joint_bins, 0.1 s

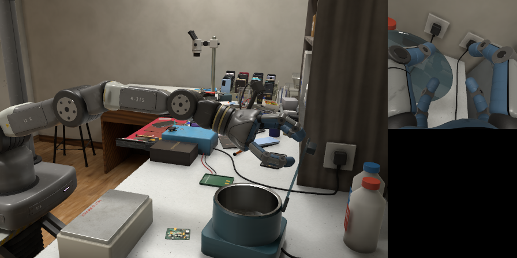R joints 3 63 29 -12 14 121, 771 -47 276, 96 -10 -27, -18 -94 -30, 59, tips 0 -36 123, 35 0 123, 0 36 123, -36 0 123. Torso joints 105. Camera 758 -656 487, -27 92 -29, 96 29 2

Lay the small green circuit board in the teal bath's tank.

128 119 141 131 134 124 137 128 128 128 128 128 128 128 128 128 128 128 128 128
